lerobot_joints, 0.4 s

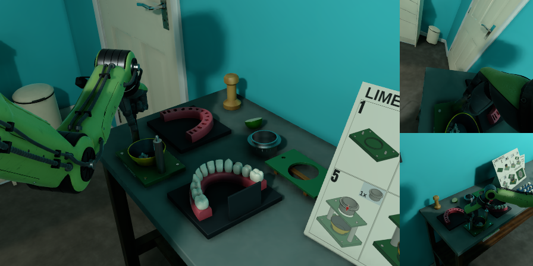R joints 39 -6 65 -67 -6, 690 -87 86, 1 1 -100, 99 15 1, 7, tips 8 31 125, 16 61 126, 6 44 69, -10 41 62. Torso joints 759. Base. Camera -161 -483 589, 83 22 -51, 22 -97 -7
{"j1.pos": 38.9, "j2.pos": -5.8, "j3.pos": 65.2, "j4.pos": -66.9, "j5.pos": -6.4, "grip.pos": 7, "thumb_x.pos": 8.3, "thumb_y.pos": 30.8, "thumb_z.pos": 124.5, "index_x.pos": 16.4, "index_y.pos": 60.5, "index_z.pos": 126.0, "middle_x.pos": 6.5, "middle_y.pos": 44.2, "middle_z.pos": 69.3, "ring_x.pos": -10.0, "ring_y.pos": 41.5, "ring_z.pos": 62.2, "t1.pos": 759.4, "forward.pos": 0.0, "left.pos": 0.0, "turn_left.pos": 0.0}

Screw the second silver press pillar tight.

{"j1.pos": 38.9, "j2.pos": -5.7, "j3.pos": 65.3, "j4.pos": -66.9, "j5.pos": -6.2, "grip.pos": 11, "thumb_x.pos": 5.5, "thumb_y.pos": 29.2, "thumb_z.pos": 124.5, "index_x.pos": 24.9, "index_y.pos": 62.5, "index_z.pos": 125.8, "middle_x.pos": 6.5, "middle_y.pos": 44.1, "middle_z.pos": 68.4, "ring_x.pos": -9.9, "ring_y.pos": 41.5, "ring_z.pos": 61.9, "t1.pos": 759.4, "forward.pos": 0.0, "left.pos": 0.0, "turn_left.pos": 0.0}
